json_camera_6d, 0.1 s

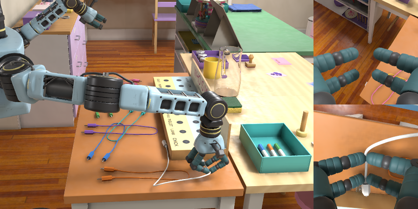R 150 203 1168, -2 91 42, -96 10 -24, 0, tips 19 -7 109, 19 8 109, -19 8 109, -19 -9 109. L -266 -386 1905, 58 39 72, 64 34 -69, 18, tips 19 17 109, 19 -17 109, -19 -17 109, -19 17 109. Base. Camera 696, 2 -91 -42
{"right": {"position": [0.150, 0.203, 1.168], "rotation": [0.262, 0.413, -0.872, -0.965, 0.095, -0.245], "gripper": 0.000, "thumb": [0.019, -0.007, 0.109], "index": [0.019, 0.008, 0.109], "middle": [-0.019, 0.008, 0.109], "ring": [-0.019, -0.009, 0.109]}, "left": {"position": [-0.266, -0.386, 1.905], "rotation": [0.512, -0.857, 0.053, 0.637, 0.338, -0.693], "gripper": 0.018, "thumb": [0.019, 0.017, 0.109], "index": [0.019, -0.017, 0.109], "middle": [-0.019, -0.017, 0.109], "ring": [-0.019, 0.017, 0.109]}, "base": [0.000, 0.000, 0.000]}

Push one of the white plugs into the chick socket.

{"right": {"position": [0.150, 0.200, 1.166], "rotation": [0.270, 0.419, -0.867, -0.963, 0.102, -0.251], "gripper": 0.000, "thumb": [0.019, -0.004, 0.106], "index": [0.019, 0.004, 0.106], "middle": [-0.019, 0.004, 0.106], "ring": [-0.019, -0.005, 0.106]}, "left": {"position": [-0.266, -0.386, 1.904], "rotation": [0.512, -0.857, 0.054, 0.637, 0.337, -0.693], "gripper": 0.018, "thumb": [0.019, 0.017, 0.109], "index": [0.019, -0.017, 0.109], "middle": [-0.019, -0.017, 0.109], "ring": [-0.019, 0.017, 0.109]}, "base": [0.000, 0.000, 0.000]}
